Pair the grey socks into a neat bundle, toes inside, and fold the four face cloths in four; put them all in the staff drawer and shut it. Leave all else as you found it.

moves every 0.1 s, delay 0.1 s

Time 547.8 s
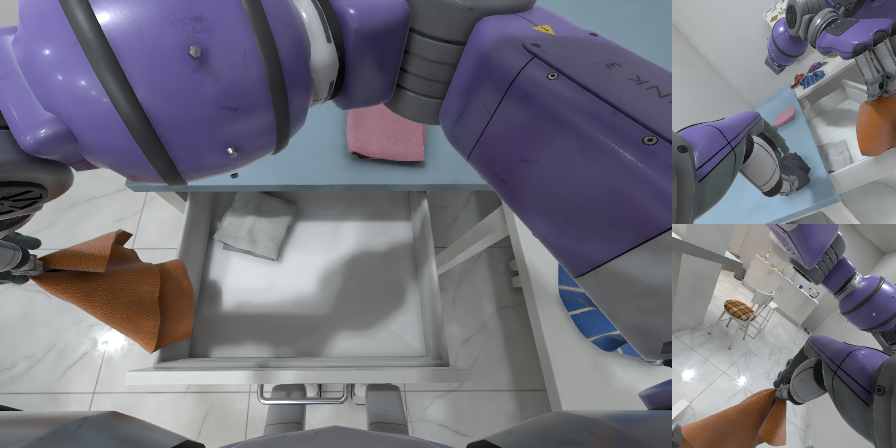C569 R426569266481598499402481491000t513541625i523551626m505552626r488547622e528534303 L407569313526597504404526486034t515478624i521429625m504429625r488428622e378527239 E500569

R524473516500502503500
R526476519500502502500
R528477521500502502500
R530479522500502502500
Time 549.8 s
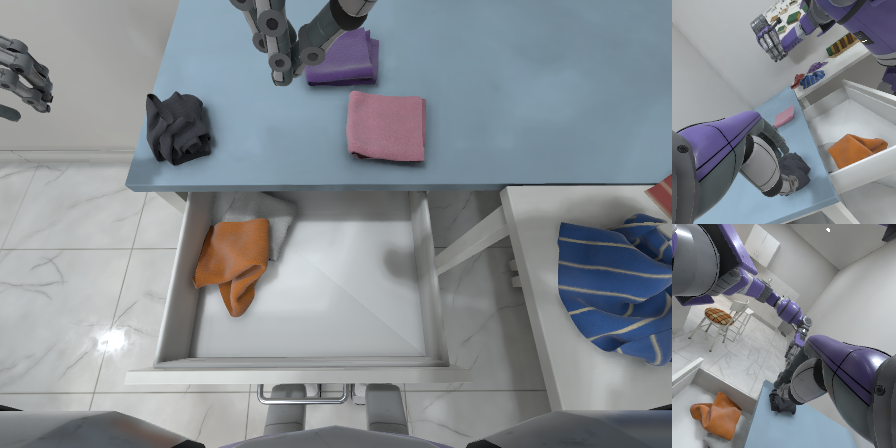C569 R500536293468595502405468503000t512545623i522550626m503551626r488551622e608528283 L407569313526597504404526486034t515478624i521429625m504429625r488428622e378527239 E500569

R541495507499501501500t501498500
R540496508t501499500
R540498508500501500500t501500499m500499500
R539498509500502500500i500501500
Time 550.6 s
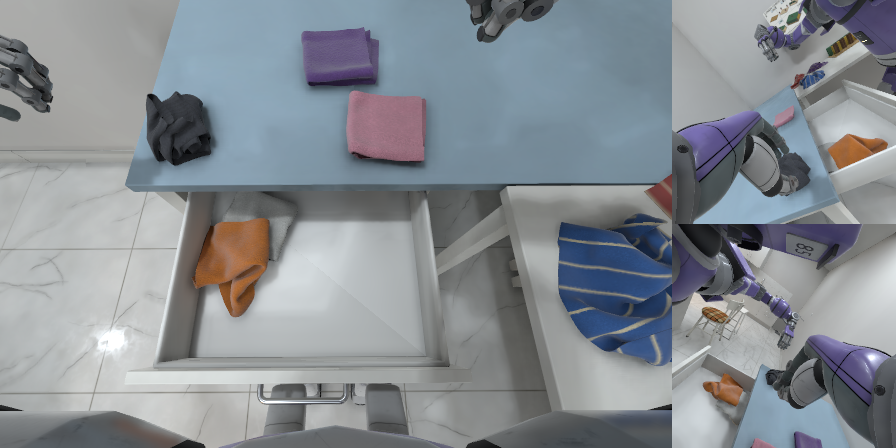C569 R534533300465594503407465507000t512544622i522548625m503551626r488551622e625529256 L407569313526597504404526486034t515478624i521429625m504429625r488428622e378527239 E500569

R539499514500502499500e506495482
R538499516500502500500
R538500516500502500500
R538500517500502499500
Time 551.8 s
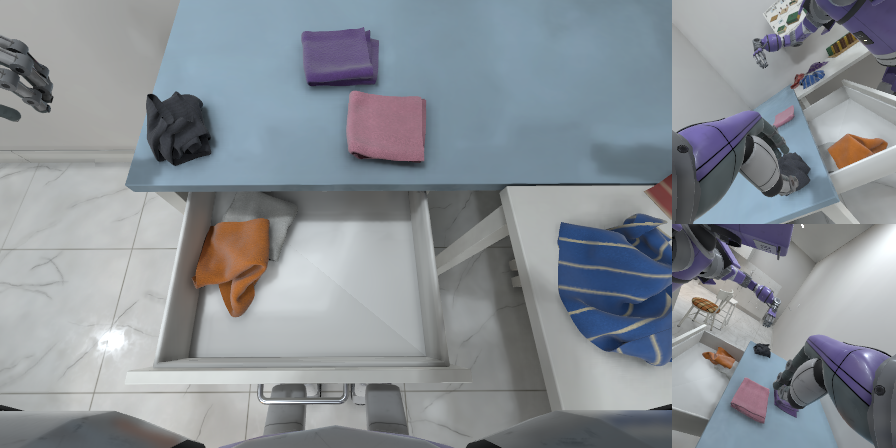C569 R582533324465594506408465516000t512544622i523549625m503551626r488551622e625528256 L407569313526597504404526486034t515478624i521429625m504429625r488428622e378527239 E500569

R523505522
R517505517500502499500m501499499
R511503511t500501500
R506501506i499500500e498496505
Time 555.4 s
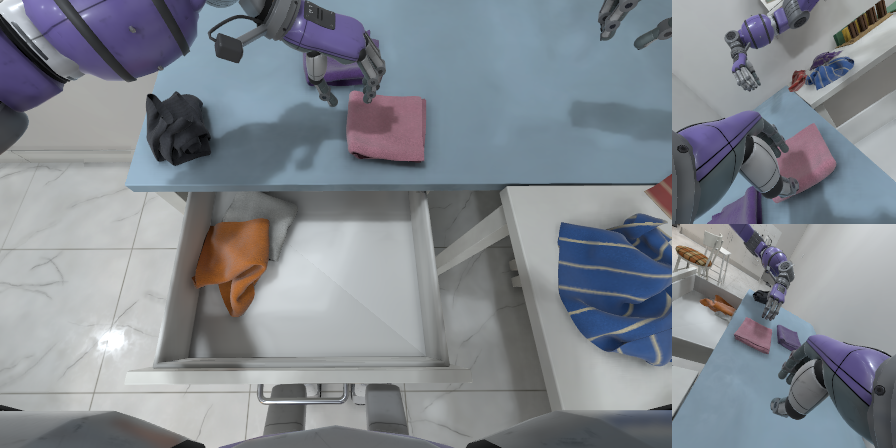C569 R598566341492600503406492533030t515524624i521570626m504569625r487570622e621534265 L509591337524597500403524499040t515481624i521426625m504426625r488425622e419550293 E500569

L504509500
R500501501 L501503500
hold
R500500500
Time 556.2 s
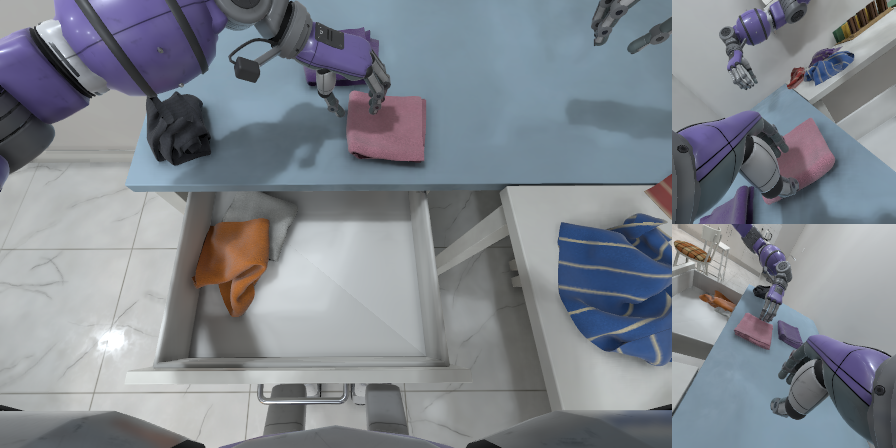C569 R599568342494600503406493533030t515524624i521570626m504569625r487570622e620535265 L511596338525597500403525501040t515481624i521426625m504426625r488425622e421552293 E500569

L501510501499503500500
L501507500499502500500
L501503500500501500500
L500500500
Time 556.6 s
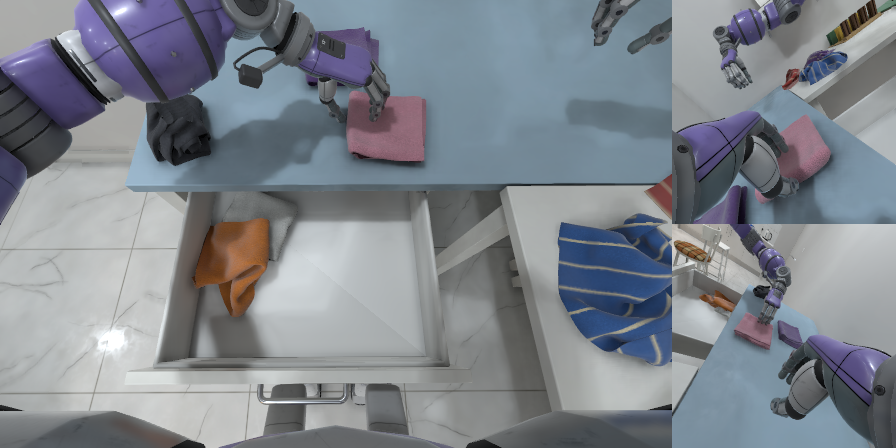C569 R599568342494600503406493533030t515524624i521570626m504569625r487570622e620535265 L512599338525597498403525505040t515481624i521426625m504426625r488425622e422554293 E500569

hold
hold
L500502500
L500504500
L500505500
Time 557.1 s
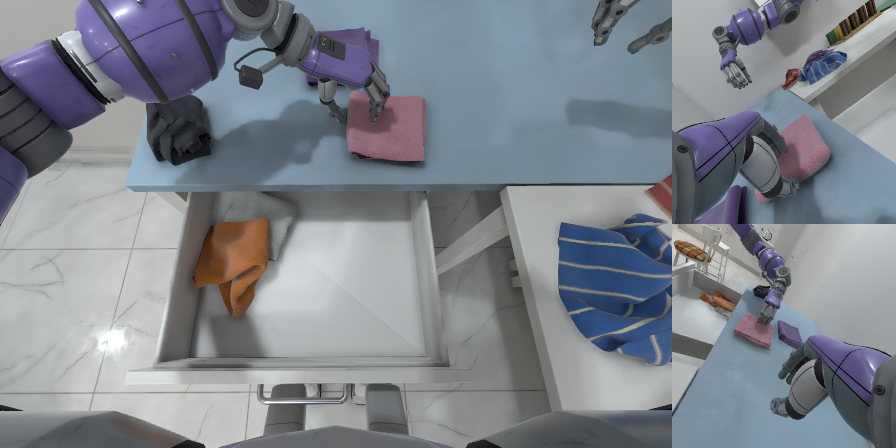C569 R599568342494600503406493533030t515524624i521570626m504569625r487570622e620535265 L512600338525597499403525505040t515481624i521426625m504426625r488425622e422554293 E500569

L499505500
L499505500
L500505500
L500505500
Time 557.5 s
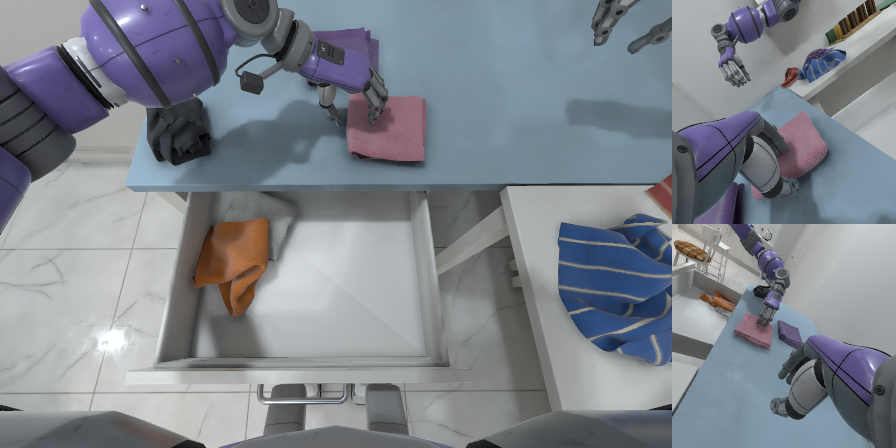C569 R599568342494600503406493533030t515524624i521570626m504569625r487570622e620535265 L511602338525597499403525504040t515481624i521426625m504426625r488425622e423555293 E500569

L500505500
L500505500
L500505500
L500505500
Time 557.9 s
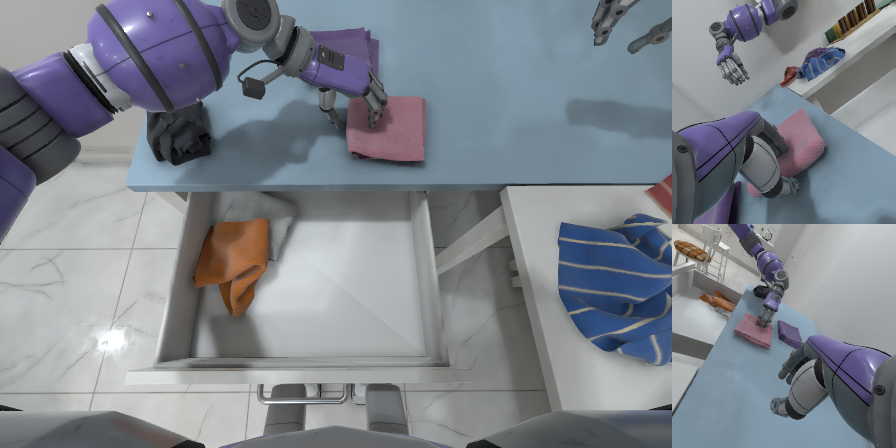C569 R599568342494600503406493533030t515524624i521570626m504569625r487570622e620535265 L511604338525597499403525505040t515481624i521426625m504425625r488425622e423556293 E500569

L500500500
hold
Li500500501m499500501
hold
hold
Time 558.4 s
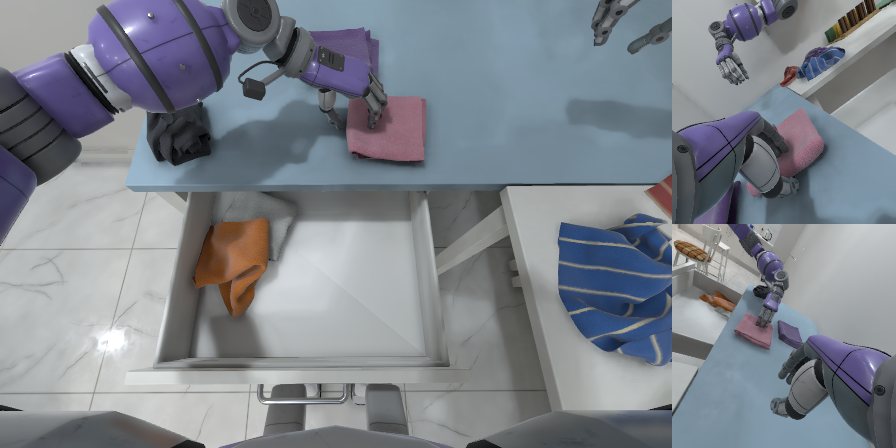C569 R599568342494600503406493533030t515524624i521570626m504569625r487570622e620535265 L511604338525597499403525505040t515481624i521426626m504425626r488425622e423556293 E500569

hold
Lt500499500i500503500m500502500r500501500
Lt500495500i500507500m500506500r500505500
Li500507499
Lt500495500i500508499m500506499r500505500
L500501500t500496500i500507499m500506499r500505500
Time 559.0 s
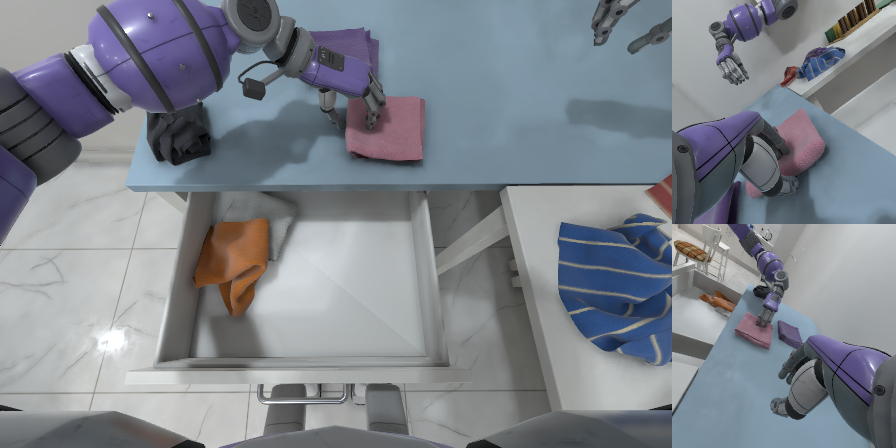C569 R599568342494600503406493533030t515524624i521570626m504569625r487570622e620535265 L511604338525597499403525505031t515477624i521432626m504431626r488430622e423556293 E500569

L500502500t500496500m500506500r500505500
L501503500t500496500i500505500r500505500
Lt500495500i500505500m500505500r500505500
L500503500t500495500i500505500m500506500r500505500
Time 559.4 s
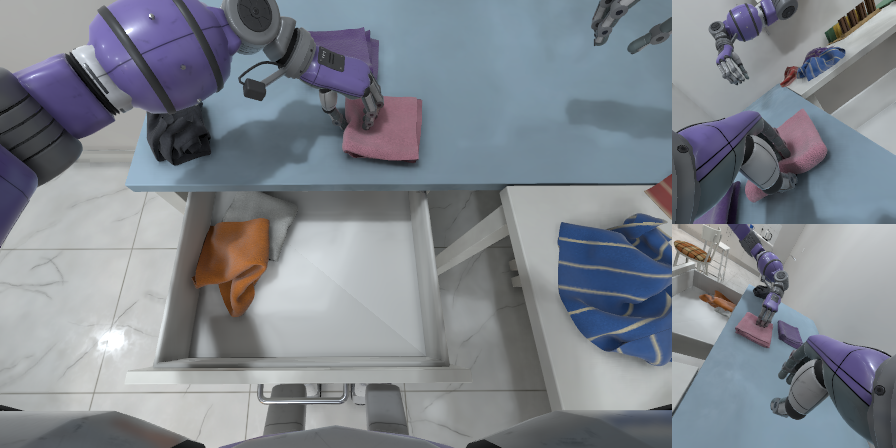C569 R599568342494600503406493533030t515524624i521570626m504569625r487570622e620535265 L512604338525597499403525505022t515473625i521437626m504436626r488435622e423557293 E500569

Lt500495500i500506500m500506500r500505500
L499504500t500495500i500507500m500506500r500505500
Lt500494500i500508499m501507499r500505500
L499505500t500494500i500509499m501508499r500506500
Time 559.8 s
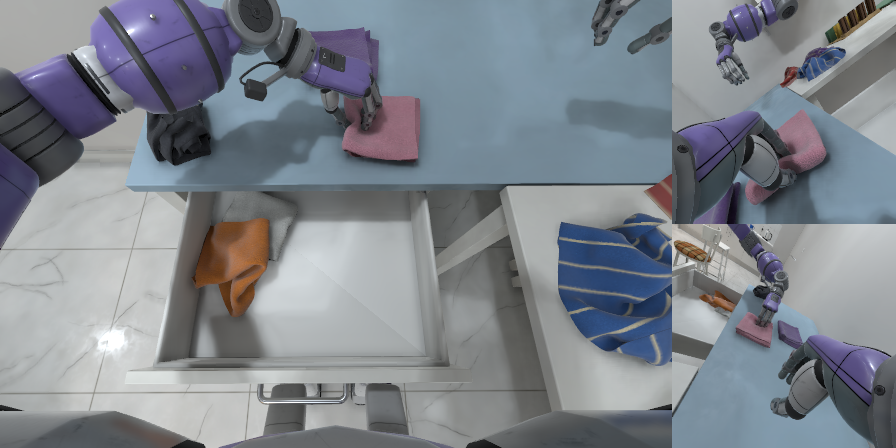C569 R599568342494600503406493533030t515524624i521570626m504569625r487570622e620535265 L512604338525597499403525505014t515469625i521440627m503440627r488441622e423557293 E500569

L499505500t500493500i500504499m500502499r500506500
Lt500494498i500507498m500504498r500507499
Lt501480493i499514495m500508496r500508499
Lt503469487i499522492m501512495
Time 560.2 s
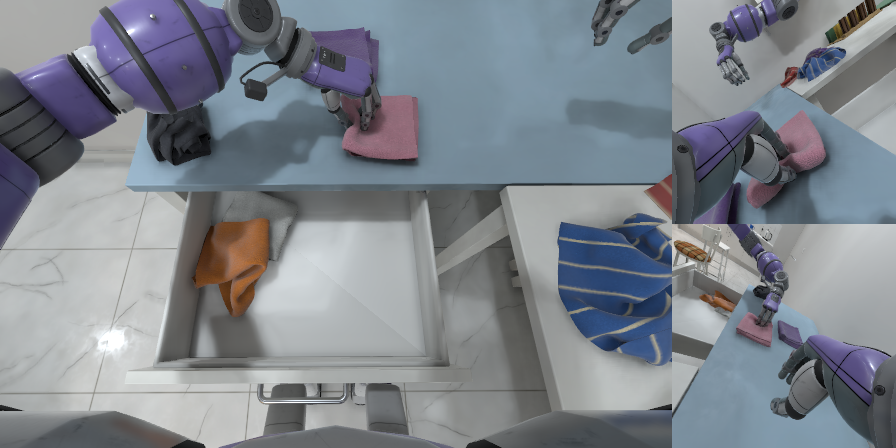C569 R599568342494600503406493533030t515524624i521570626m504569625r487570622e620535265 L512604338525597499403525505010t515467625i521442627m504442626r487447622e423557293 E500569

Lt504464483i498524489m501513494
Li496522490m501512495
Li492518491
L499504500i496520491
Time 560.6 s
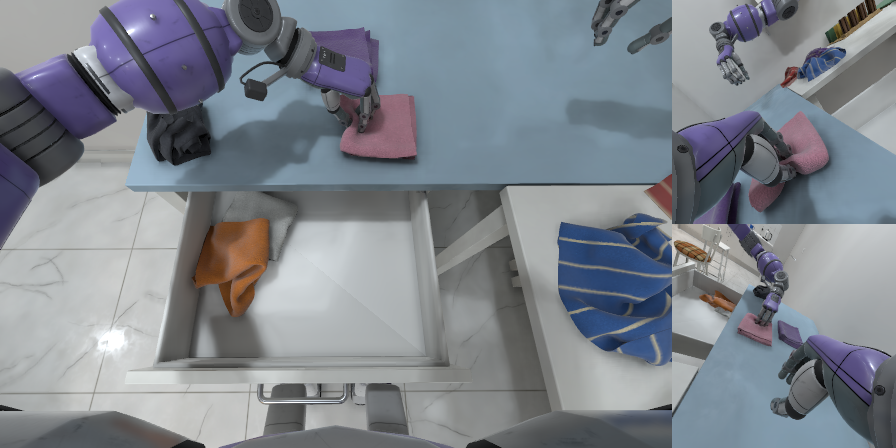C569 R599568342494600503406493533030t515524624i521570626m504569625r487570622e620535265 L512604338525597499403525505004t515465625i522446626m504446625r487451622e423557293 E500569

Li498521490
L499505500
Li497522490
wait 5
L499504500
hold
hold
L499502499
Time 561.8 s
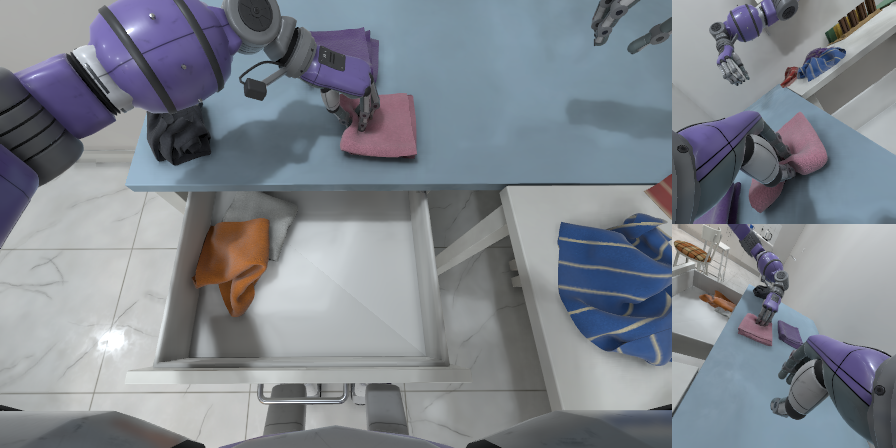C569 R599568342494600503406493533030t515524624i521570626m504569625r487570622e620535265 L512604338525597499403525505004t515465625i523446626m504446625r487452622e423557293 E500569

L500499499500500502500
L501494499500500503500
L502490499
L503486499500500502500
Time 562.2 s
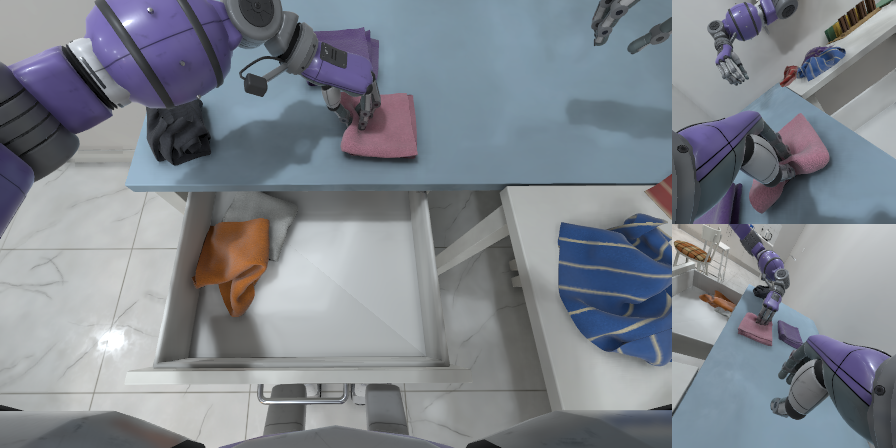C569 R599568342494600503406493533030t515524624i521570626m504569625r487570622e620535265 L512601337523597499403523505004t515465625i523446626m504446625r487452622e423554294 E500569

L504483499500500503500
L506482500500500503500
L507483500500500503500
L507484499500500504500
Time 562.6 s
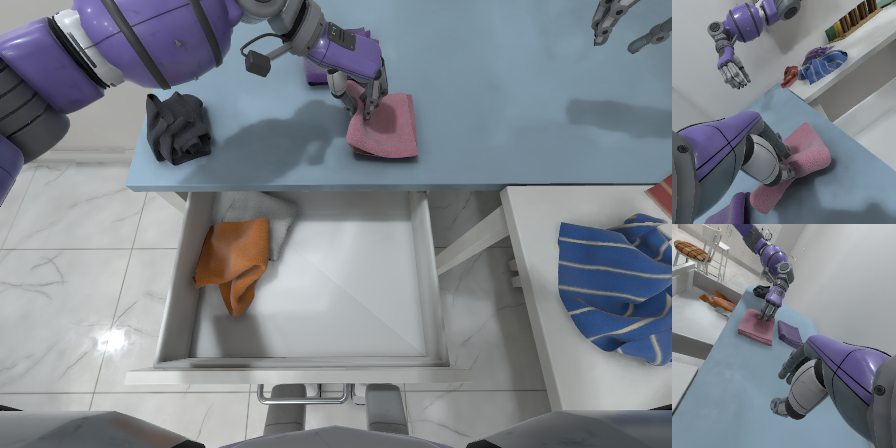C569 R599568342494600503406493533030t515524624i521570626m504569625r487570622e620535265 L514594337519598499402519504004t515465625i523446626m504446625r488452622e424550296 E500569

L507483499500500504500
L508483500500500503500
L508484500500500503500
L508485500501500503500
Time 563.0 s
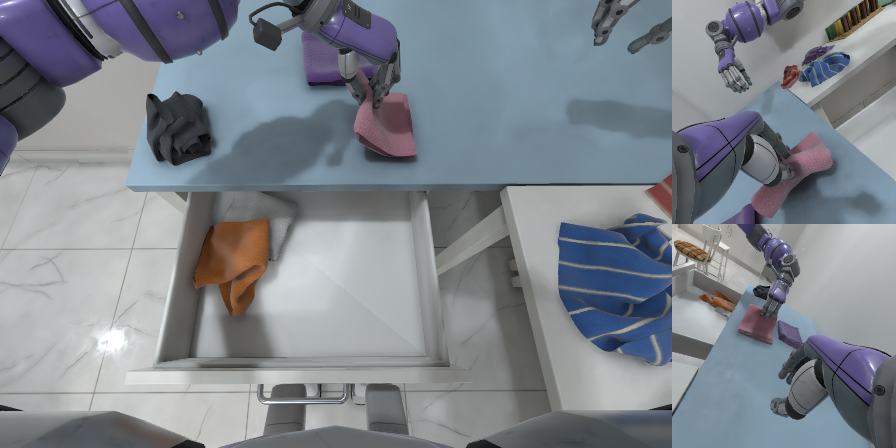C569 R599568342494600503406493533030t515524624i521570626m504569625r487570622e620535265 L517587337513599499401514504004t515465625i523446626m504446625r488452622e427544299 E500569

L509484500501500502500
L509485499500500502500
L509485499500500502500
L508487499500500502500
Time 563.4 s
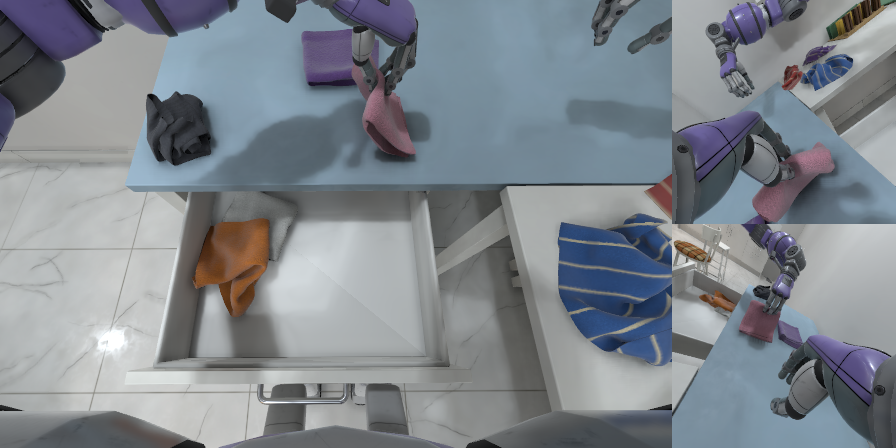C569 R599568342494600503406493533030t515524624i521570626m504569625r487570622e620535265 L521581337510599500401510504004t515465625i523447626m504446625r488453622e431540301 E500569

L507488500500500502500
L506491500500500502500
L504494500
L502497500m500510495
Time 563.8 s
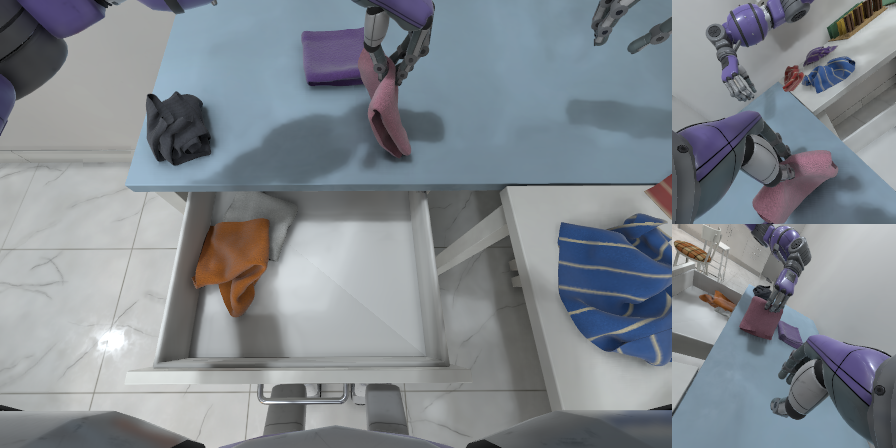C569 R599568342494600503406493533030t515524624i521570626m504569625r487570622e620535265 L523577337508600500400508505004t515465625i523447626m504446625r488453622e433537303 E500569

hold
hold
hold
L501498500
L502495500
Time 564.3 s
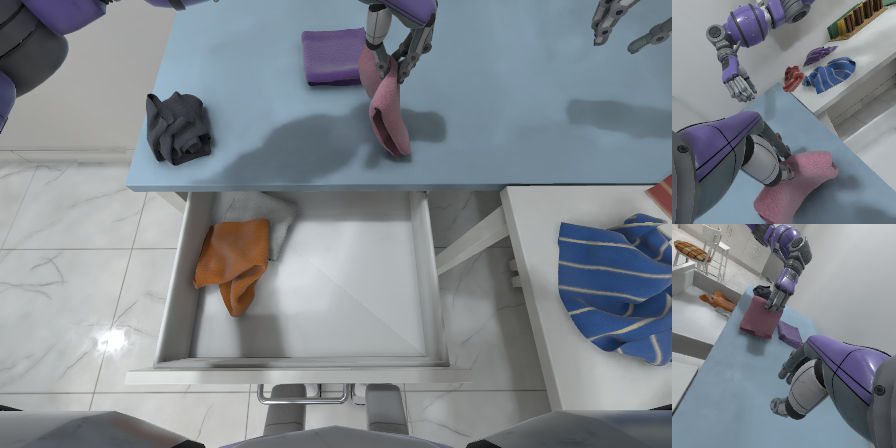C569 R599568342494600503406493533030t515524624i521570626m504569625r487570622e620535265 L524576337508600500400508504004t515465625i523447626m503446625r488453621e433536303 E500569

L504491499500500501500
L505489499
L507487498
L508487497
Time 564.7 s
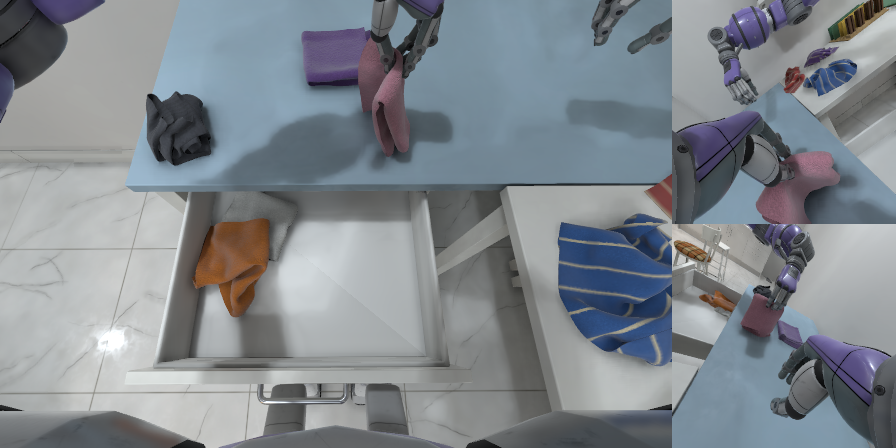C569 R599568342494600503406493533030t515524624i521570626m504569625r487570622e620535265 L525572337507600500400507504004t515465625i523447626m503446625r488453621e435534304 E500569

L510487496
L510488496
L511489495
L511490494
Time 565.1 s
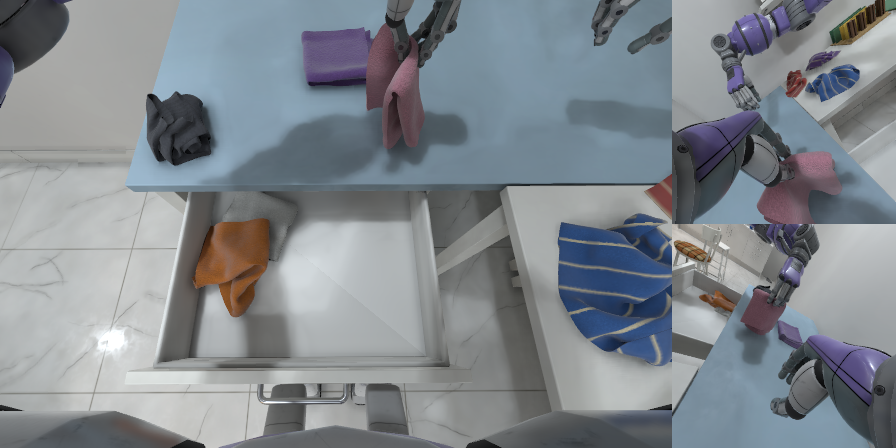C569 R599568342494600503406493533030t515524624i521570626m504569625r487570622e620535265 L530567335507600500400507504004t515465625i523447626m503446625r488453621e438531305 E500569

L511491493
L510493494
L507496495
L505497497
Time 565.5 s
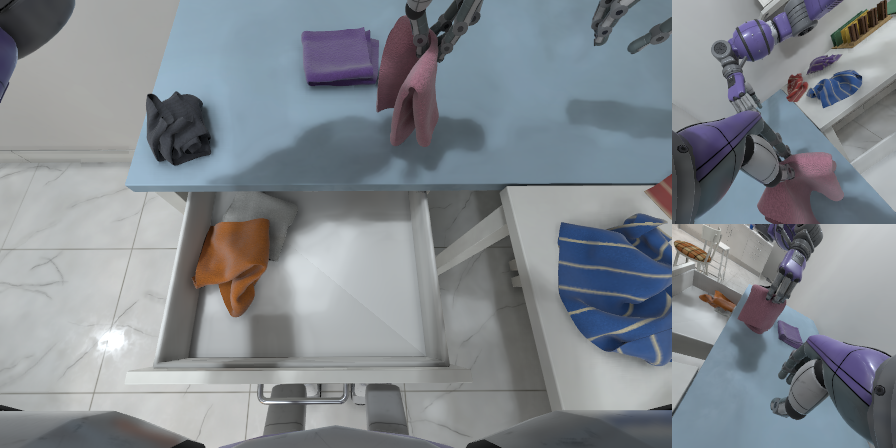C569 R599568342494600503406493533030t515524624i521570626m504569625r487570622e620535265 L534564332507600500400507505004t515465625i523447626m503446625r488453621e441529305 E500569

hold
hold
L500500500
hold
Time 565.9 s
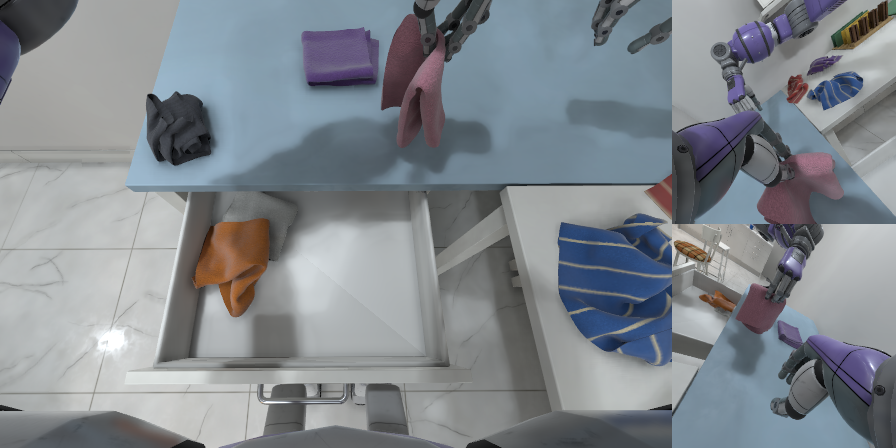C569 R599568342494600503406493533030t515524624i521570626m504569625r487570622e620535265 L535563332507600500400507504004t515465625i523447626m503446625r488453621e442529306 E500569

hold
L500500500500500501500
hold
hold
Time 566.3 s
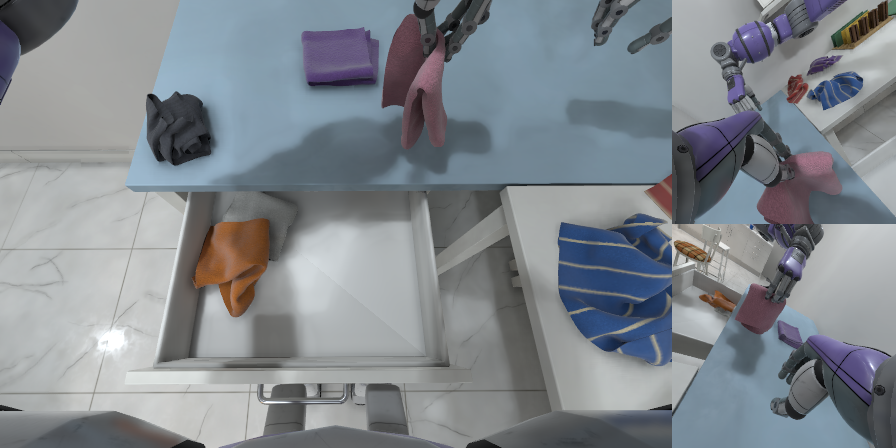C569 R599568342494600503406493533030t515524624i521570626m504569625r487570622e620535265 L535563332507600500400507504004t515465625i523447626m503446625r488453621e442528306 E500569

Lt504464483
hold
hold
hold
